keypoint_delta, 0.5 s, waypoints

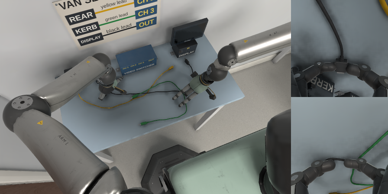R 205 820 397, -26 96 12, -71 -11 -69, 14, tips 0 -16 129, 23 101 131, 0 15 131, -23 101 130. L -217 823 402, -20 96 17, -49 5 -87, 15, tips 0 20 127, 23 -100 132, 0 -13 130, -23 -89 140. Base. Camera 824, -2 91 41, 100 3 0

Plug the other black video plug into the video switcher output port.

R501474512503500503497499497t500496503i500502498m500500500r500502499 L500505500505499511491501485t500483491i500509507m500526482r500507504 B500500500
